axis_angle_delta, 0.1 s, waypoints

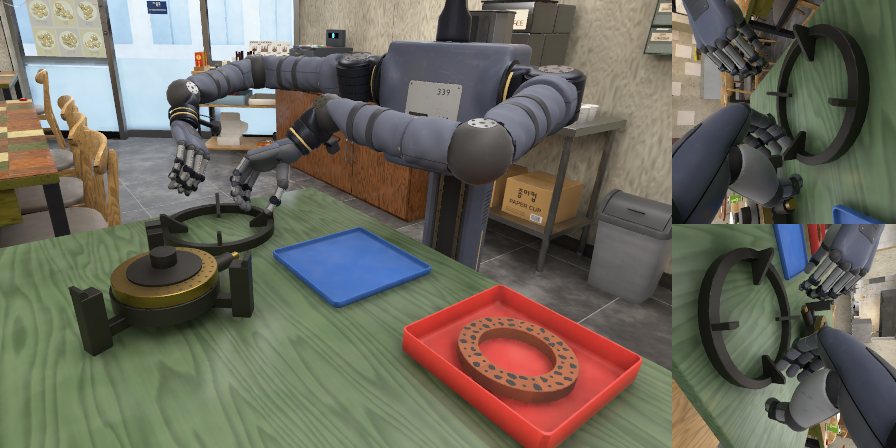R 506 -378 879, 57 -2 -82, 4 100 1, 34, tips 15 22 124, 21 71 125, 4 72 125, -12 72 122, -28 74 109. L 480 -168 879, 55 16 -82, -27 96 0, 34, tips 15 -22 124, 21 -71 125, 4 -71 125, -12 -72 122, -27 -74 109. Camera 1037 434 1194, -74 -55 -40, -61 80 2

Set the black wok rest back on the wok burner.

right position: 0.0 0.0 -4.5; gripper: 3.4; thumb: 0.0 0.0 0.0; index: 0.0 0.0 0.0; middle: 0.0 0.0 0.0; ring: 0.0 0.1 0.0; little: 0.0 0.0 0.0
left position: 0.0 0.0 -4.5; rotation: -0.14 0.10 0.98 0.5; gripper: 3.4; thumb: 0.0 0.0 0.0; index: 0.0 0.0 0.0; middle: 0.0 0.1 0.0; ring: 0.0 0.0 0.0; little: 0.0 0.0 0.0
